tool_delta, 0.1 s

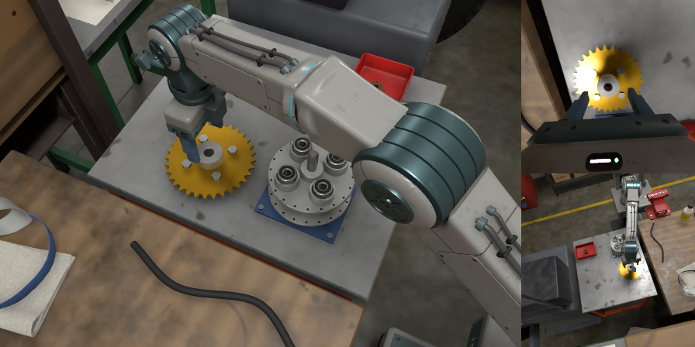R -118 651 475, 0 100 -1, 44 0 90, 72. Camera 702, -3 85 52, 100 4 0

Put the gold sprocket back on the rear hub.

R500500505500500500500
